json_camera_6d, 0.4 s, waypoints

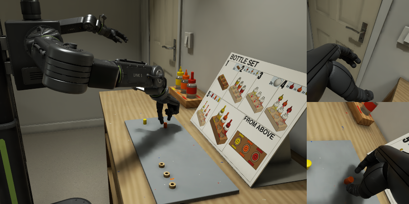R 43 62 926, 0 94 33, 66 -25 71, 14, tips 13 21 104, 12 58 105, 5 36 62, -8 34 56, -18 33 50. L -171 -347 1468, 75 66 -4, -33 31 -89, 57, tips 12 -5 104, 20 -74 105, 5 -74 105, -8 -34 55, -18 -33 50. Base. Camera 406, 0 -94 -33
{"right": {"position": [0.043, 0.062, 0.926], "rotation": [-0.755, -0.216, 0.619, 0.656, -0.246, 0.714], "gripper": 0.014, "thumb": [0.013, 0.021, 0.104], "index": [0.012, 0.058, 0.105], "middle": [0.005, 0.036, 0.062], "ring": [-0.008, 0.034, 0.056], "little": [-0.018, 0.033, 0.050]}, "left": {"position": [-0.171, -0.347, 1.468], "rotation": [0.577, -0.681, -0.451, -0.327, 0.313, -0.892], "gripper": 0.057, "thumb": [0.012, -0.005, 0.104], "index": [0.020, -0.074, 0.105], "middle": [0.005, -0.074, 0.105], "ring": [-0.008, -0.034, 0.055], "little": [-0.018, -0.033, 0.050]}, "base": [0.000, 0.000, 0.000]}

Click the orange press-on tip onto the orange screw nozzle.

{"right": {"position": [0.044, 0.078, 0.931], "rotation": [-0.755, -0.214, 0.620, 0.656, -0.245, 0.714], "gripper": 0.014, "thumb": [0.013, 0.020, 0.104], "index": [0.012, 0.058, 0.105], "middle": [0.005, 0.036, 0.062], "ring": [-0.008, 0.034, 0.056], "little": [-0.018, 0.033, 0.050]}, "left": {"position": [-0.170, -0.347, 1.468], "rotation": [0.576, -0.681, -0.451, -0.327, 0.313, -0.891], "gripper": 0.057, "thumb": [0.012, -0.005, 0.104], "index": [0.020, -0.074, 0.105], "middle": [0.005, -0.074, 0.105], "ring": [-0.008, -0.034, 0.055], "little": [-0.018, -0.033, 0.050]}, "base": [0.000, 0.000, 0.000]}
